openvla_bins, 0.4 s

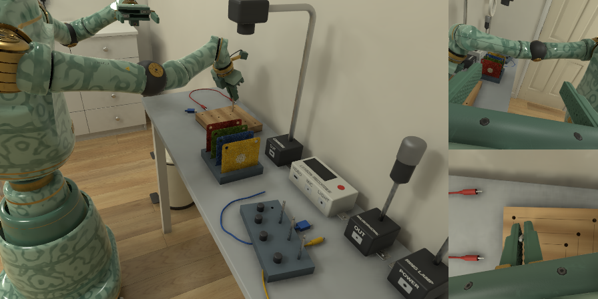R 37 -198 1149, 29 59 76, 69 42 -59, 5. L -292 -451 1074, 44 57 -70, -89 16 -43, 110. Base. Camera 558, 4 -83 -55

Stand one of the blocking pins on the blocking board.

127 134 132 128 128 128 0 128 128 128 128 128 128 255 128 128 128
